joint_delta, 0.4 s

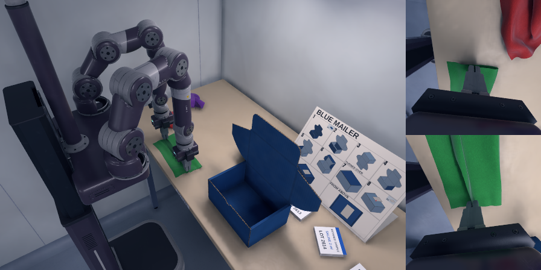R joints -21 27 50 103 4 -1 109, 311 -95 29, 0 0 -100, 100 -4 0, 2. L joints -10 39 31 116 -1 -6 -82, 322 141 29, -1 0 -100, 100 -6 -1, 2. Torso joints 809. Base. Camera -64 -870 951, 38 65 -66, 85 -53 -3

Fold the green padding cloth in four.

R494503532480469485541501 L498514514496508476495501 B500500500
